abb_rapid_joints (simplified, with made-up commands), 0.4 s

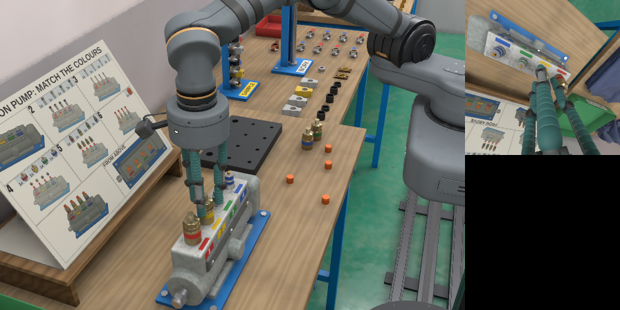R joints 26 -78 48 64 -23 80 141, 486 303 938, 0 0 -100, -94 35 0, 37. Torso joints 749. Base. Camera 182 950 1512, 30 -78 -56, -94 -34 -3
MoveAbsJ [25.7,-78.3,48.5,64.1,-22.7,79.7,140.6], v10, fine, tool0;
g_MoveTo 36.8;
Set_torso [749.1];
Set_base [0.0,0.0,0.0];

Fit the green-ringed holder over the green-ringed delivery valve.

MoveAbsJ [25.0,-77.3,45.6,64.5,-23.8,82.6,139.2], v30, fine, tool0;
g_MoveTo 36.9;
